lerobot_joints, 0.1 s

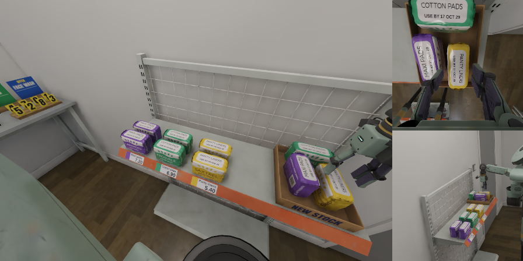R joints 85 108 -68 103 -67 106 16, 616 -219 126, 1 0 -100, 15 -99 0, 61. Torso joints 619. Base. Camera 229 42 457, 66 38 -65, 50 -87 0
{"j1.pos": 84.7, "j2.pos": 107.8, "j3.pos": -68.2, "j4.pos": 102.8, "j5.pos": -67.0, "j6.pos": 105.7, "j7.pos": 16.2, "grip.pos": 51, "t1.pos": 618.5, "forward.pos": 0.0, "left.pos": 0.0, "turn_left.pos": 0.0}

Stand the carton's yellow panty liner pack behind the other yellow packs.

{"j1.pos": 84.8, "j2.pos": 107.3, "j3.pos": -68.8, "j4.pos": 103.5, "j5.pos": -67.5, "j6.pos": 105.1, "j7.pos": 16.5, "grip.pos": 51, "t1.pos": 618.4, "forward.pos": 0.0, "left.pos": 0.0, "turn_left.pos": 0.0}
